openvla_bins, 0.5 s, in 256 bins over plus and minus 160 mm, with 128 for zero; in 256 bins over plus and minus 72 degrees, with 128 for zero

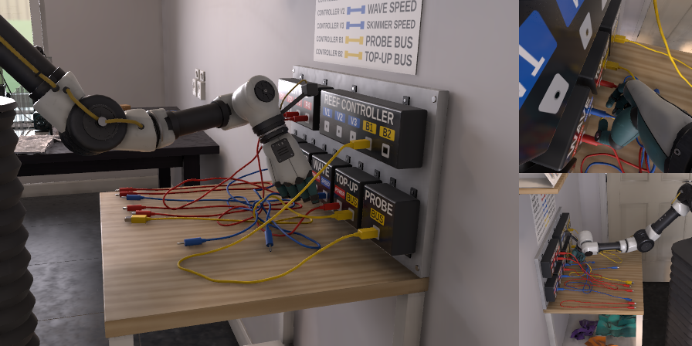R 104 43 1049, 39 70 61, 22 57 -79, 13, tips 17 27 106, 17 67 108, 6 44 74, -10 40 66, -21 39 59. Base. Camera 373, 1 -97 -26

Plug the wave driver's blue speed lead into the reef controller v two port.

72 95 106 119 103 122 35 128 128 128 128 128 128 128 128 128 128 128 128 128 128 128 128 128 128
